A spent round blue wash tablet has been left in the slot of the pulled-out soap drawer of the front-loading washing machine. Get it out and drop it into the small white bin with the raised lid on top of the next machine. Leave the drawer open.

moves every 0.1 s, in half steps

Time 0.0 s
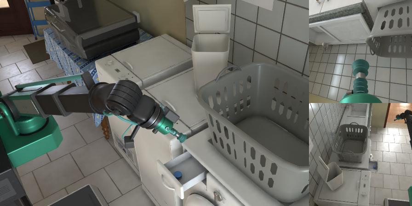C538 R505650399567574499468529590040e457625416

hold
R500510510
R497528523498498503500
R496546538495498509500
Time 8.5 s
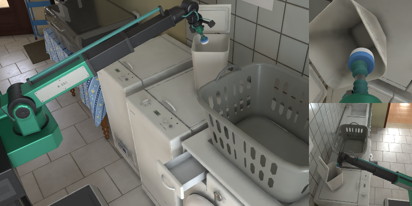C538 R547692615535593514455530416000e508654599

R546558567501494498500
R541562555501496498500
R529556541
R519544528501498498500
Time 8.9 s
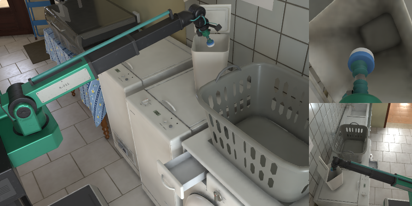C538 R556706628535592516458530414000e517667611

R512534520
R507518511500498500500
R502506504
hold
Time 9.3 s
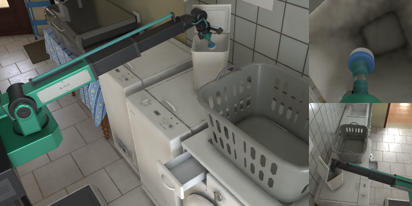C538 R558710630535592516459530414000e518669612

hold
R500500500500500500530
hold
hold
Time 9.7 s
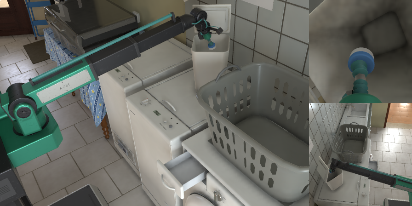C538 R558710630535592516459530414040e518669612

hold
hold
hold
hold
hold
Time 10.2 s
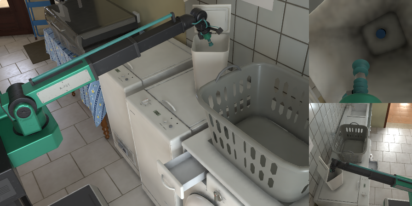C538 R558710630535592516459530414040e518669612

R497490495
R490470487
R483448479500502500500
R477430474
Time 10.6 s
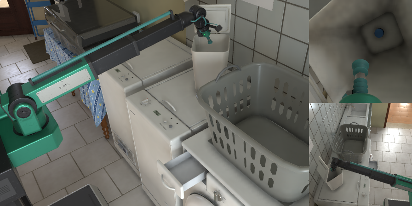C538 R556703627535592516459530414040e516664609

R475420470499502502500
R475414470
R477418471500502503500
R480428477
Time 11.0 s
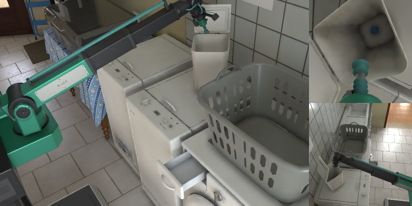C538 R550686621534593515457530415040e512648604

R485438480500502500500
R490454487
R493470492
hold
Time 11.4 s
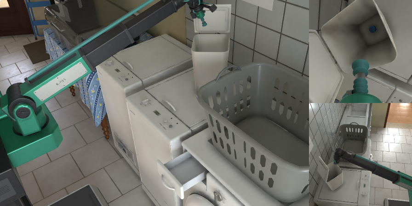C538 R548675618534593515457530415040e509638601

hold
R500500500
hold
hold
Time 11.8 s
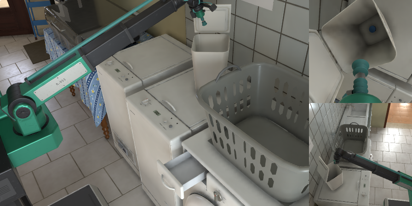C538 R548675618534593515457530415040e509638601

hold
hold
hold
hold
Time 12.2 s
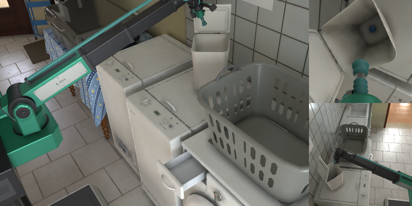C538 R548675618534593515457530415040e509638601

done
